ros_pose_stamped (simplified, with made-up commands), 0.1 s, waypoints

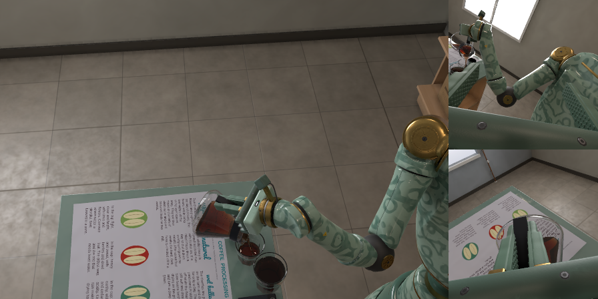R 428 -544 226, 21 -89 -40, -97 -23 1, 12. L 392 52 392, -39 -92 -7, -91 37 20, 110. Camera 931 -139 1311, -47 -37 -80, -63 77 1
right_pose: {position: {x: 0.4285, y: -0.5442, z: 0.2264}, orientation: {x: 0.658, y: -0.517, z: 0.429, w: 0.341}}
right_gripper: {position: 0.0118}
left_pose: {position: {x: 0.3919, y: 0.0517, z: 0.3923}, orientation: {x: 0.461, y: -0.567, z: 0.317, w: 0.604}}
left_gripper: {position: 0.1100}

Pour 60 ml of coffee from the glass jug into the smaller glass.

right_pose: {position: {x: 0.4276, y: -0.5426, z: 0.2280}, orientation: {x: 0.654, y: -0.514, z: 0.435, w: 0.346}}
right_gripper: {position: 0.0000}
left_pose: {position: {x: 0.3917, y: 0.0517, z: 0.3923}, orientation: {x: 0.461, y: -0.567, z: 0.318, w: 0.604}}
